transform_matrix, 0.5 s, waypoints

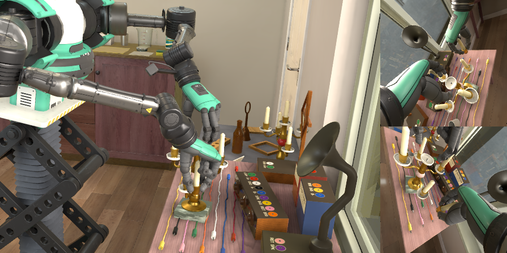R 499 -261 226, -1 -2 -100, 66 75 -2, 13, tips 14 32 124, 23 61 125, 6 60 126, -10 43 56, -22 41 51. L 473 -103 287, 3 -1 -100, -79 62 -3, 52, tips 15 -13 124, 24 -80 125, 7 -80 126, -10 -40 66, -21 -39 60. Base. Camera 646 -1237 703, -16 93 -32, 98 19 6
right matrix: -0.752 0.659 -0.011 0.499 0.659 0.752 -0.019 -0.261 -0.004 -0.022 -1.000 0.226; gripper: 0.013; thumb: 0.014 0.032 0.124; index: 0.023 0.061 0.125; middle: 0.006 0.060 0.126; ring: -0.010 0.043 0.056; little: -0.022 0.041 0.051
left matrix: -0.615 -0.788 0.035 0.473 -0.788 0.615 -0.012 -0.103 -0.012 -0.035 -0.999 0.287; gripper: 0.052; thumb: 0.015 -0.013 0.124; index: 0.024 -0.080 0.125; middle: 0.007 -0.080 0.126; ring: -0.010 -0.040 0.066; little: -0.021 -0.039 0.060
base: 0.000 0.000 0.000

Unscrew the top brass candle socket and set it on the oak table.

right matrix: -0.456 0.890 -0.018 0.475 0.890 0.455 -0.028 -0.309 -0.017 -0.029 -0.999 0.174; gripper: 0.000; thumb: 0.015 0.042 0.121; index: 0.022 0.056 0.123; middle: 0.006 0.054 0.123; little: -0.021 0.041 0.051
left matrix: -0.618 -0.786 0.007 0.474 -0.786 0.618 0.003 -0.109 -0.007 -0.004 -1.000 0.260; gripper: 0.051; index: 0.024 -0.080 0.126; ring: -0.010 -0.041 0.066
